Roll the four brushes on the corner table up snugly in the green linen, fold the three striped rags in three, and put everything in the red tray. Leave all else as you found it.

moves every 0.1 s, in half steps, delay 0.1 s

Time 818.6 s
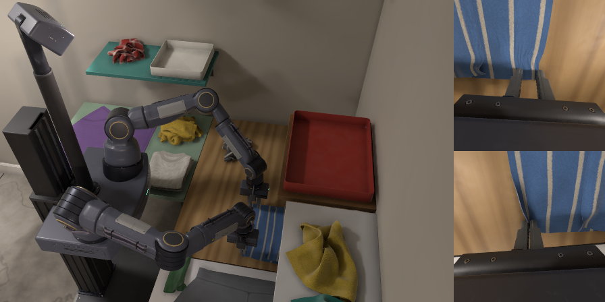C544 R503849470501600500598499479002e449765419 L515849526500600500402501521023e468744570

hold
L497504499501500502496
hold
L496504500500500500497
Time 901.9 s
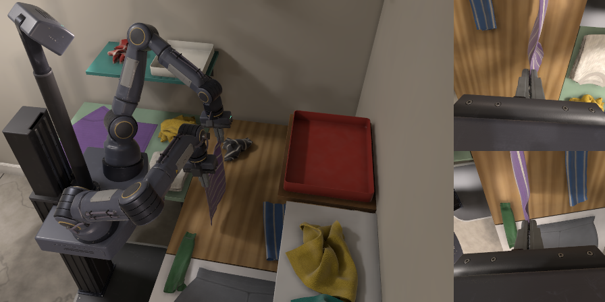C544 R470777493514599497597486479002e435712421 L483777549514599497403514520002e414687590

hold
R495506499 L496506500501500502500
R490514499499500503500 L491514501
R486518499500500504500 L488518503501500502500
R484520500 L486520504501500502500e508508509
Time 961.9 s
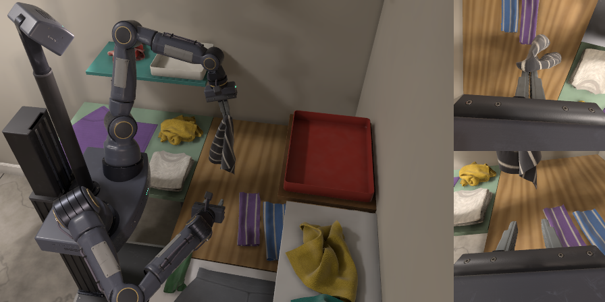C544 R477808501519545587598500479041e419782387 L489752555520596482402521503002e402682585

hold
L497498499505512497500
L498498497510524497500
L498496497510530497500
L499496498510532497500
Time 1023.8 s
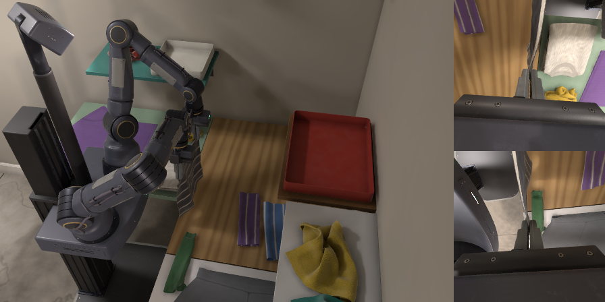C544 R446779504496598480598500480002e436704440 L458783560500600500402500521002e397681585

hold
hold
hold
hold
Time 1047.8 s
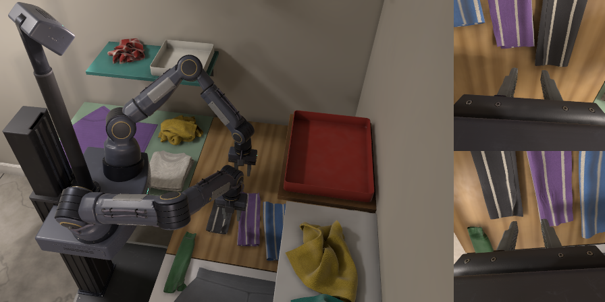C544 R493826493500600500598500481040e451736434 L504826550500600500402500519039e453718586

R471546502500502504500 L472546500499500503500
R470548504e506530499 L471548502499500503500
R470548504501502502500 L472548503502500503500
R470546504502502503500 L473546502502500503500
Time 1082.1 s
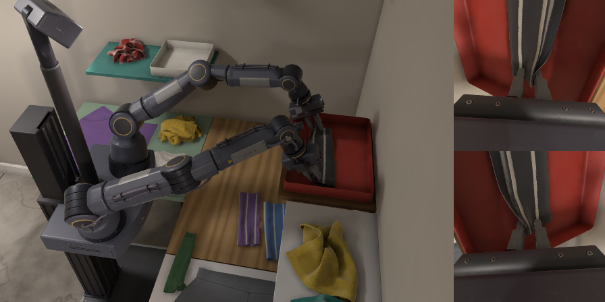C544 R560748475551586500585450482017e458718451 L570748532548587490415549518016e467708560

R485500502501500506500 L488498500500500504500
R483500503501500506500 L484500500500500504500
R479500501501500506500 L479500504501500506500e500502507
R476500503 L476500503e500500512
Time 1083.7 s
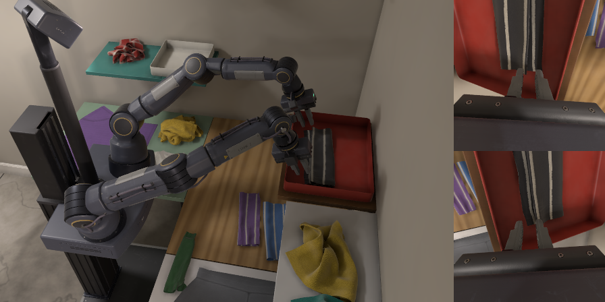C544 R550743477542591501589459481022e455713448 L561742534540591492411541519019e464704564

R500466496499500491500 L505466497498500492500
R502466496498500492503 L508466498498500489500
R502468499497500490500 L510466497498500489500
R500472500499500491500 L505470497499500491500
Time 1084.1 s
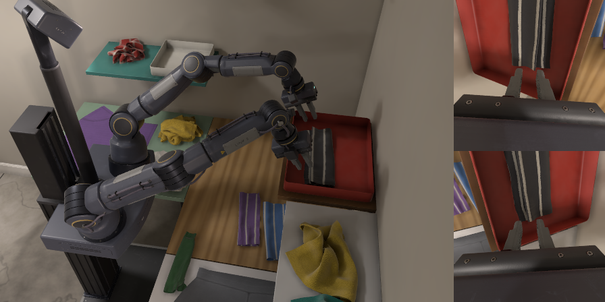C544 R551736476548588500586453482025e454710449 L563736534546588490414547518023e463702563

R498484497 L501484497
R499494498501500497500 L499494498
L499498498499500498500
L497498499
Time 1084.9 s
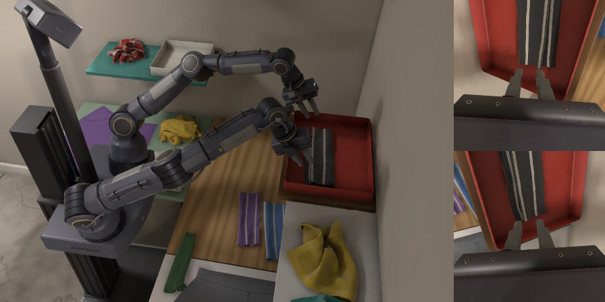C544 R552733477551586500585450482025e453708448 L564733533549586490415550518023e462701563

R505512501 L496514493501500506500
R509520504500500500503 L497520490502500508509
R512524504 L497522490503500510500
R511522503 L497522490501500509504
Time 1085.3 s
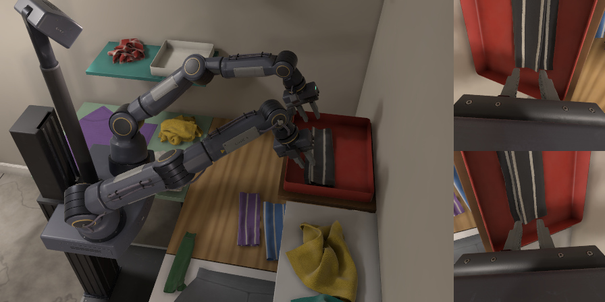C544 R554736477551586500585450482025e454710450 L564736532545589491413546518032e464703561

R510522501 L497522490501500509500
R509520504 L496522493502500508503
R509522504 L497522490503500510500
R507520503 L495520491502500508500
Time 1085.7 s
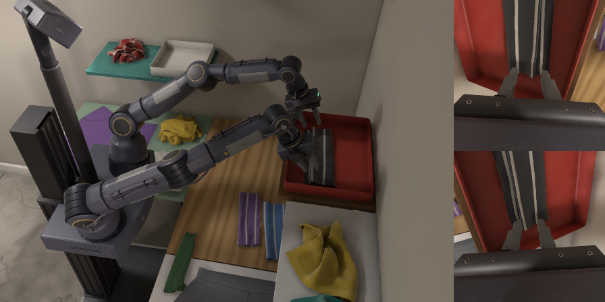C544 R557741478551586500585450482028e456714453 L564741531539592492410540519039e467707557

R502516499 L496516493501500506500
R496510500499500503500 L495510499
R495508499 L495510499502500503500
R493512500502500503500 L494510501500500504500
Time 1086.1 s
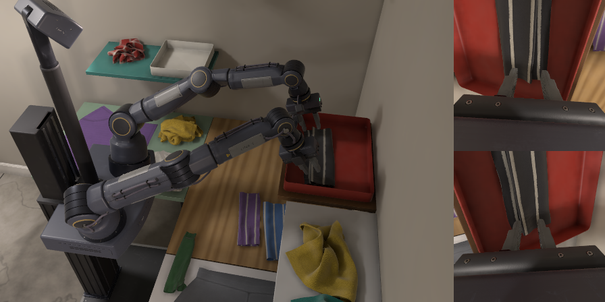C544 R558744479550587500585451482028e457716455 L564745530535593493409536519039e469710553

R495512496 L496512498500500504500
R496512498501500502500 L497512499
R495512499499500503500 L496510500502500503500
R493512500500500504500 L494510501
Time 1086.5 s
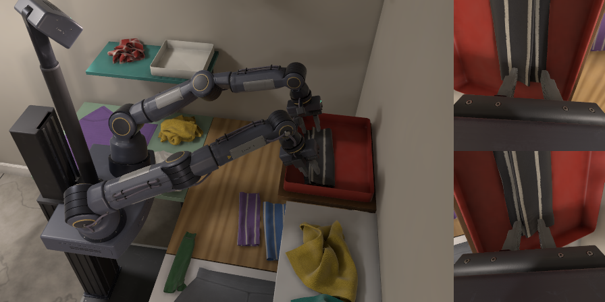C544 R558747478548588501586453482028e457718456 L564747530533594493408533519039e470713551

R495510499 L495512499500500504500
R495508499 L496508500
hold
R493500497500500500500
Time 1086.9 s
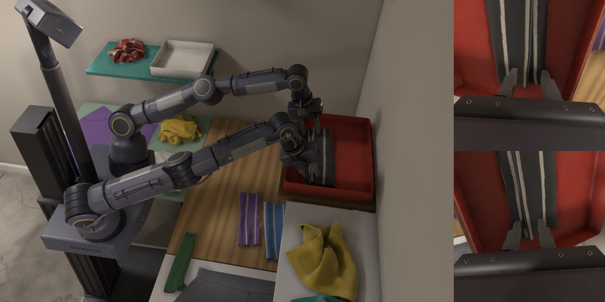C544 R558749479547589501587454482028e458719457 L564749530530595493407531520039e472715548

R495498499
hold
hold
hold
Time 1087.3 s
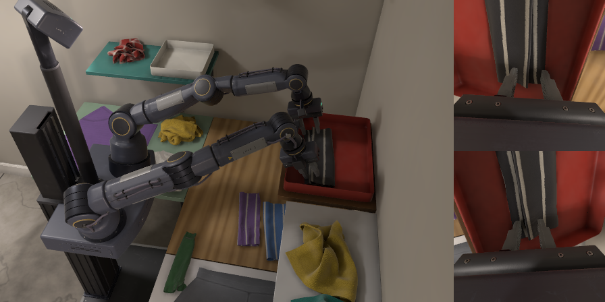C544 R558749479546589501587454482028e458719457 L564749530530595493407531519039e472715548

hold
hold
L492500498
hold
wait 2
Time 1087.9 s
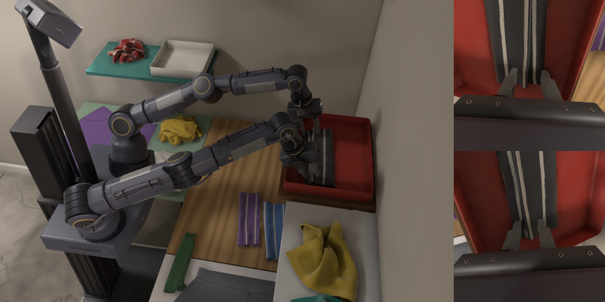C544 R558749479546589501587454482028e458719457 L564749530530595493407531519039e471714549

L496500500
R495502499 L497502499501500497500
L499502498
R495502499 L500500500
L497500499499500498500
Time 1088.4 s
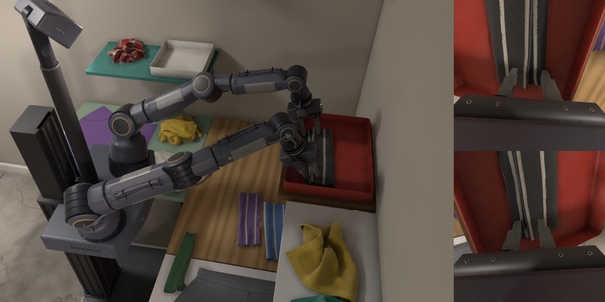C544 R558750479546589501587454482028e458719457 L564750530531595494407532519039e471714550

R495500496
hold
hold
R495500499 L493500497500500500497
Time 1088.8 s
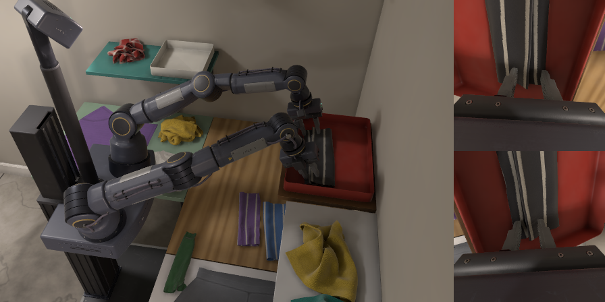C544 R558750479546589501587454482028e458719456 L564750530532595493407533519039e471714551

R495502499500500500497 L492500498500500500496
L493500500
R493502500 L493500500
L493500500
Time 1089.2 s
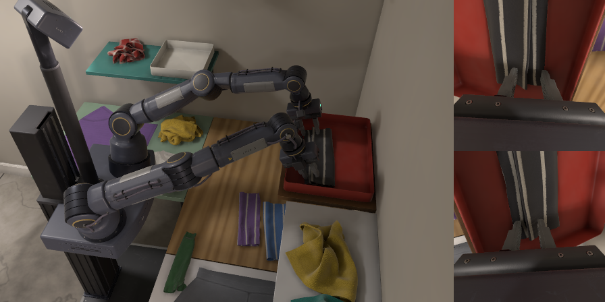C544 R558750479546589501587454481027e458719456 L564750530532595493407533519035e471713552

R493502500501500502496 L493500500500500500496
L494500501
R493502500 L494500501500500500496
L493500500
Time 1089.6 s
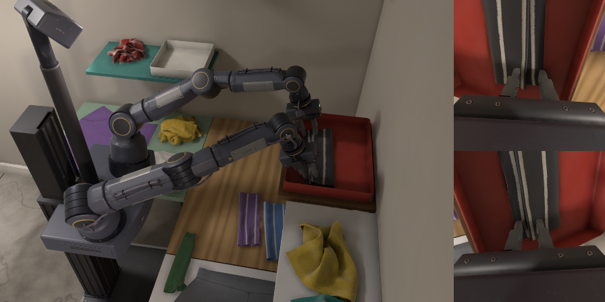C544 R557750479546589501587455481023e458719456 L563751530532595493407532519027e470712553

R493502497500500500496 L492500498502500499496
R495502499 L493500500
R495500499500500500497 L494498501500500500496
R495502499 L493498500
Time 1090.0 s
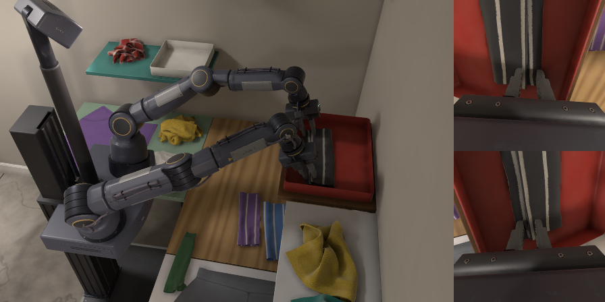C544 R557750479545589501588455481016e458719455 L562751530532595494407533519019e469711555

L492500498500500500497
R493500500 L493500500
R493502500501500502497 L494500501
L493500500500500500497
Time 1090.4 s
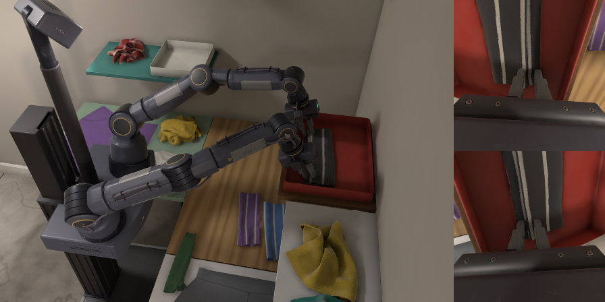C544 R556751479545589501588456482013e458718454 L562751530532595494407533519016e469710556

R495500499
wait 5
L497498499
hold
hold
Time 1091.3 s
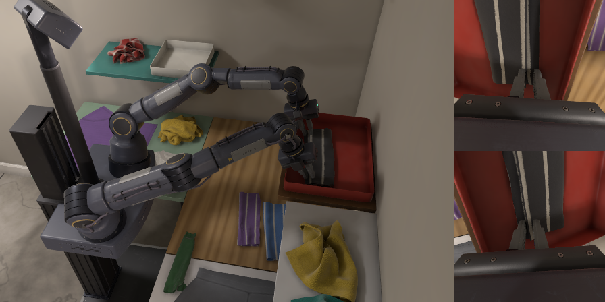C544 R556751479545589501588456481012e458718454 L561751530532595494407532519013e468710557

hold
R496500498 L501498497499500498500
R498500497499500498500 L505498497500500496500
R500500496 L507498496499500494500
R500500496501500497500 L506498494499500494500
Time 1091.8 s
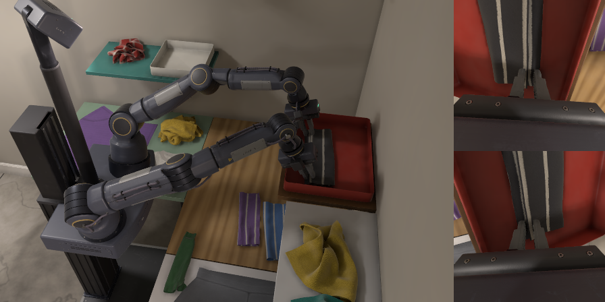C544 R556751479545589501588456482013e458718454 L563751530534594493408534519013e469710556

R500500496 L506498494
R500500496499500498500 L506498494500500496500
R500500496499500498500 L507500496500500496500
R498500497 L507498496499500494500
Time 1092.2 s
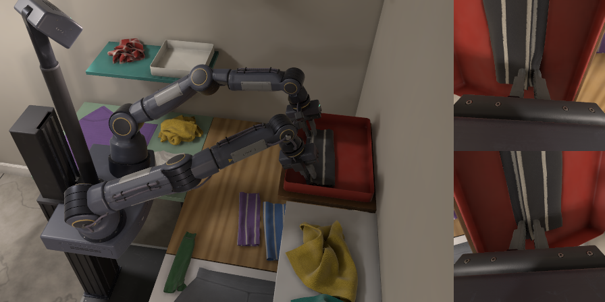C544 R557751478546589501587455482012e458719453 L565751529537593492409538519013e469710556

R500500496501500497500 L509498495
R500500496 L507498496500500496500
R500500496499500498500 L506500494500500496500
R500500496499500498500 L506498494499500494500
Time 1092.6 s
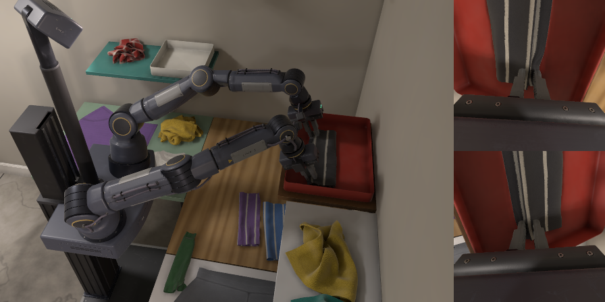C544 R558751477547588501587454482012e458718452 L567751528540591492411541519013e469711556

R501500497 L506498494499500494500
R500500496501500497500 L507498496500500496500
R498500497 L509498495500500496500
R499500494501500497500 L506498494500500496500
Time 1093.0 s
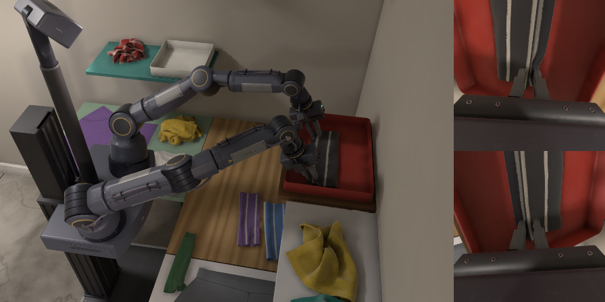C544 R559751477549587501586452482012e458719453 L569751528543590491412544518013e469711555

R496492498499500498500e500506496 L500492496498500497500
R491484501499500498500e499502494 L493484500
R489480502 L491478501501500497500
R487478498499500498500 L489476502501500497500
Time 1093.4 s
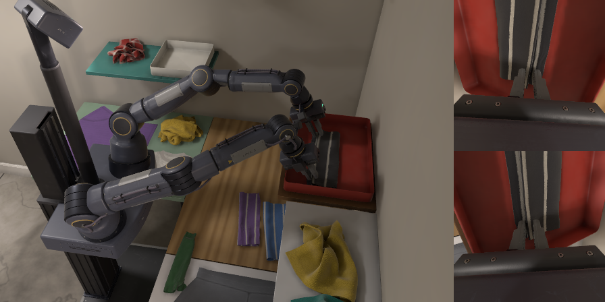C544 R558749477549587500586451482013e458718450 L569749527545589491413546518013e469711556

R488478500 L490478499
R487478498501500497505 L489478502499500498505
R484472500501500497500 L486472504
R482464497499500498509 L481464507500500496508
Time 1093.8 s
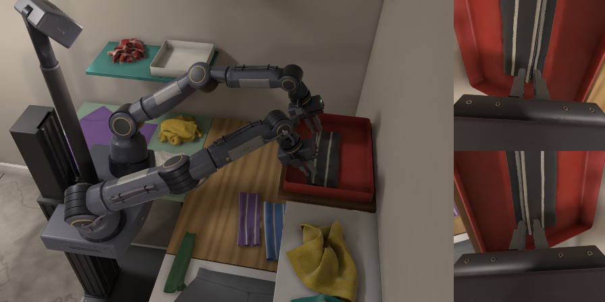C544 R556744477551586500585450482013e457715449 L568744528546588491414547518013e468708557

R480462498500500500500 L479462508
R479462496500500500512 L481462511498500497507e489488516
R479464496 L482462509e489492513
R482466497 L482464509501500497500
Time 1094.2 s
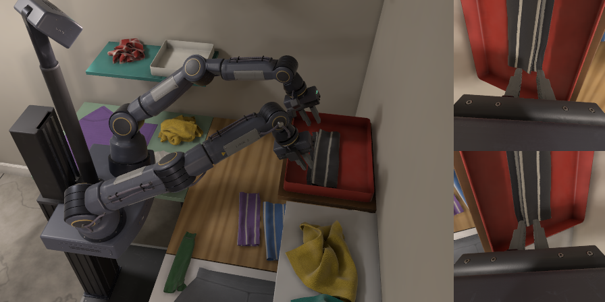C544 R553737477551586500585450482013e455711448 L565737530548587490415549518024e464703560

R487478498 L486476504
hold
hold
hold
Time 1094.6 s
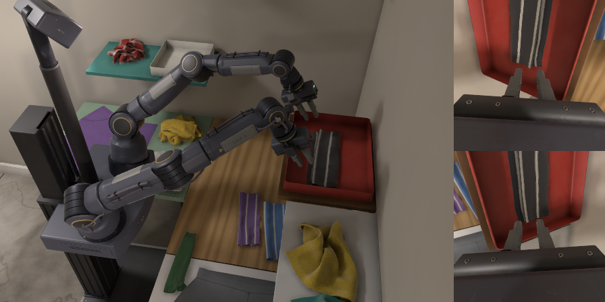C544 R551733477551586500585450482025e453709448 L563733531549587490415550518024e462701562

R496498498
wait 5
R497498499
hold
hold
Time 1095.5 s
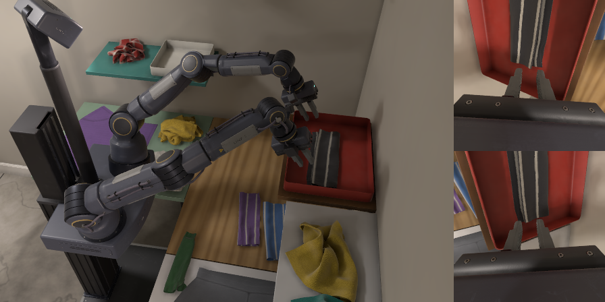C544 R552733476551586500585450482025e453709448 L563733530549587490415550518024e462701562

hold
R465492505498502501503 L467492504500500500503
R434484510498502504504 L435484509499500503504
R407476512498502504500 L409476516
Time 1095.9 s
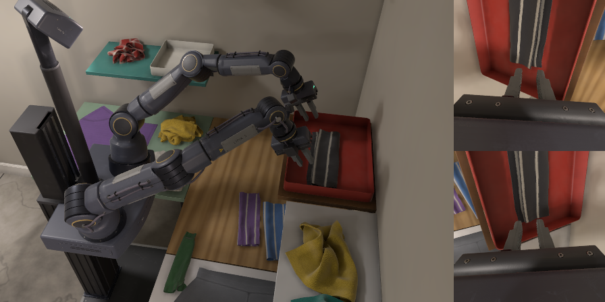C544 R550733477550586499585450482025e453708446 L561733531549587490415550518024e460699564

R403480514498502504505 L404478516499500503505
R408484514498502504500e462464457 L406484515500500504500
R414490512497502507500e468472466 L412490513501500506500
R420504511499500510500e474478473 L418504512502500508500
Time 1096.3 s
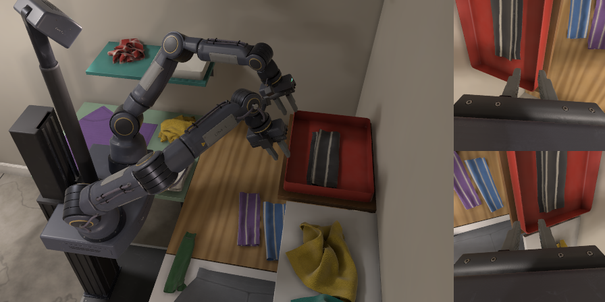C544 R531729480549587496586452482030e444697434 L542728534547588490414548518029e445687575

R425518511498498513503e478486476 L423518512503498512503
R428538509499496514500 L429538510502496515500
R430554508500496516500 L431554509502494515500
R436568506500496516500 L434568510502494515500
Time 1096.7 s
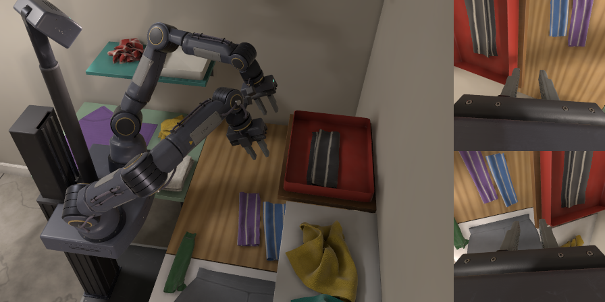C544 R515732483542591496589458483033e438693428 L526732537541591492411541517032e433681579

R445572505499496514500 L440574509502496515500
R460578503499496514500e512520486 L450578507504496514500
R474578499499498514504e522528489 L461576505504496514504
R485580498499498514500e524532490 L469580503501496513500
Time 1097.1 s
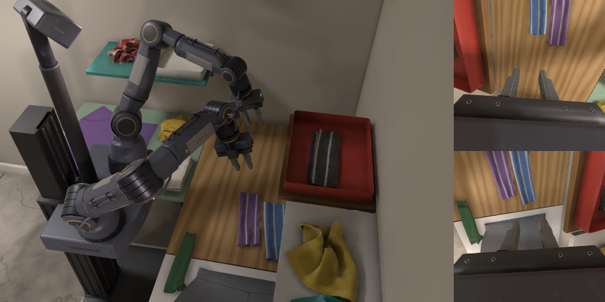C544 R503748484532595496594468486033e438695423 L514748539531595495406532514032e429680581

R492580498500496512506 L474580504502496511506
R496586498502496511500 L478584502501496509500e530520507
R497588495502496508500 L479588501501496509500e537526508
R497596495501496509500 L482596501501496509500
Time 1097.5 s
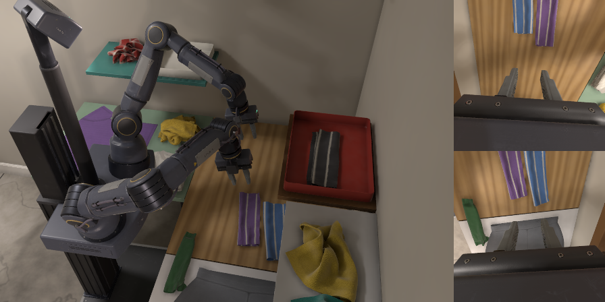C544 R502766483523597497597477488039e443701422 L508766539523597497403523512038e433682582

R497596495501496509503 L484594500501496509503
R495598496501496509500e530552496 L486596499501496509500
R496594498502496508500 L487596498501498509500
R496596498503496510500 L490596499501498509500
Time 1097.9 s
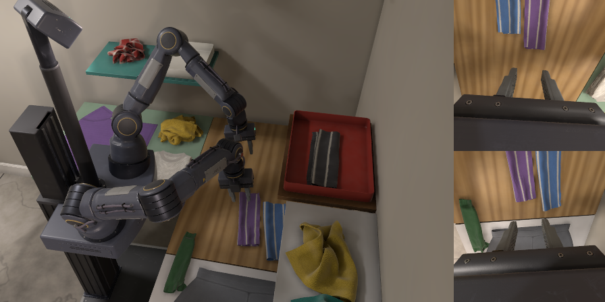C544 R502787482516599498598484491042e449711421 L505787540516599498402517509041e442689582

R498590497501496509500 L494590501501496509500
R499590498500496507500e525556506 L496588500501496506500
R498584501500498504503e522554505 L497584499500498504503
R497584499e520554506 L497584499499498503500
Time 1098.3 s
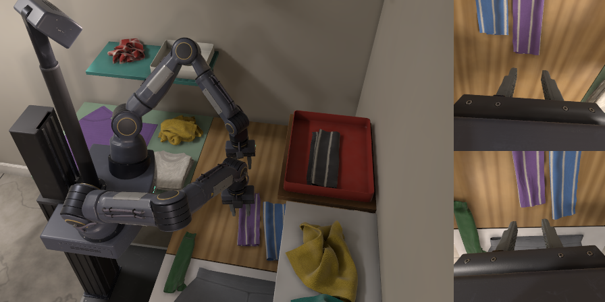C544 R502807482510600499599490494042e454722422 L504807540510599499401510506041e453698581

R497586499501498502500 L497586499501498502500
R497584499501496502500 L497584499501498502500
R499578498499498503503 L499576498499498503500
R497568499500498504500 L498568501500496504500e532554495
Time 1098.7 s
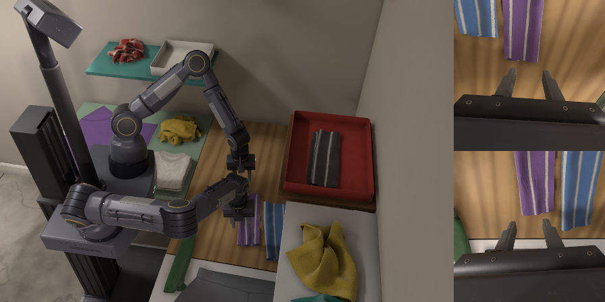C544 R501826482508600500600492495045e458733423 L504826540508600500400508505044e463709578

R497558499 L498558501
R499534498 L497534499
hold
R497498499500500500500
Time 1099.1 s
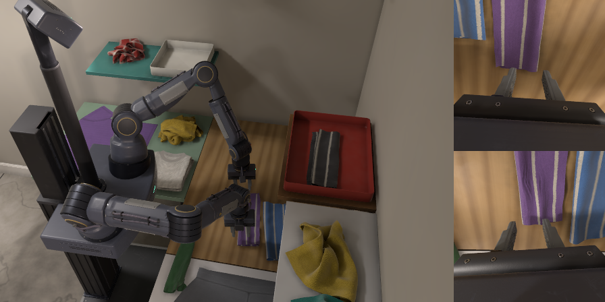C544 R501838482505600500600495496045e460741425 L504838540505600500400505503044e468718576

hold
L499498498
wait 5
R500498500 L500498500
hold
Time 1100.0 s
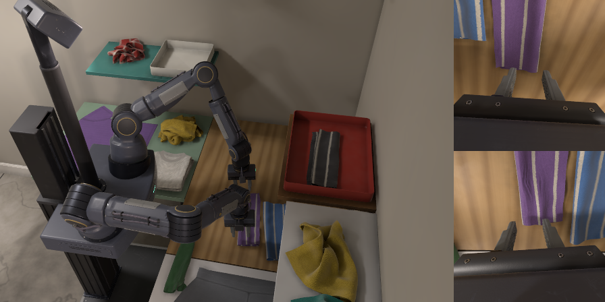C544 R501838482505600500600495496045e460741425 L504838540506600500400506503044e468718576

hold
hold
R500506500 L499506498
R500516500e502522499 L499516498
R499520498e503524501 L497520499
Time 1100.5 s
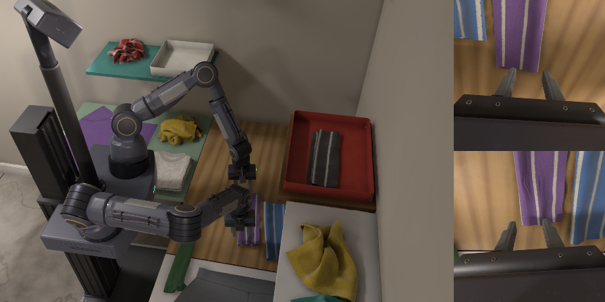C544 R502838482505600500600495496045e460741426 L504838540506600500400506503044e468718576

R499520498 L496518498
R500518500 L496518498
R500518500 L499520498
R499518498501500497500 L499520498499498498500
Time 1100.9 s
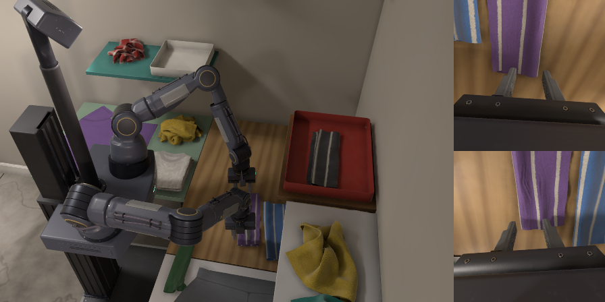C544 R502843482505600500600495496045e461745426 L504843539506600500400506503044e470721575

R499520498 L496518498
R499520498 L496518498
R500518500 L499518498
R500510500
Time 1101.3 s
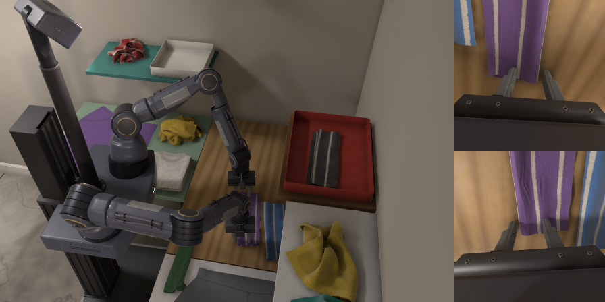C544 R502847482506600500600494496045e461748427 L504847539506600499400506502044e471724574

L497502499
hold
hold
R500500500500502500496 L500502500500500500496
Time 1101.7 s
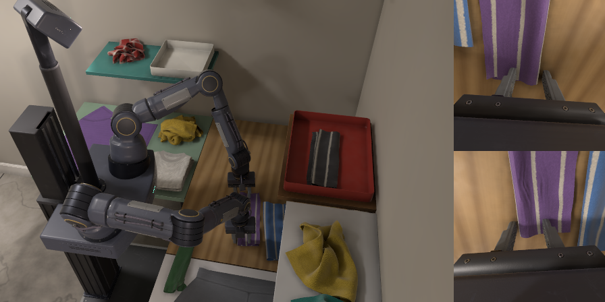C544 R502849482506600500600494496044e461748427 L504849539507600499400507503044e472725573

R502500499 L502502499
R502502499499500498500 L502502499502500499500
R502500499 L502502499
R502500499500500500496 L502502499499500498496
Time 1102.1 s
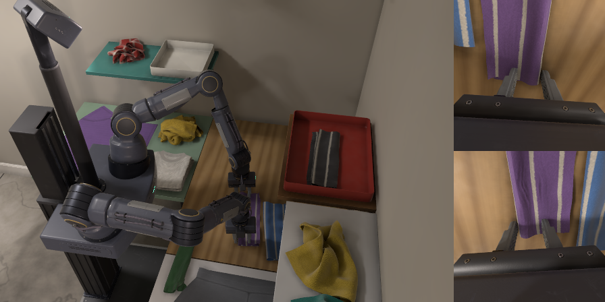C544 R503849482507600499600493496041e461748428 L505849539507600500400507503040e472725573

R502502499502500499500
R500500500502500499496 L502502499499500498496
R502500499
R502502499499500498496 L502502499500500500496
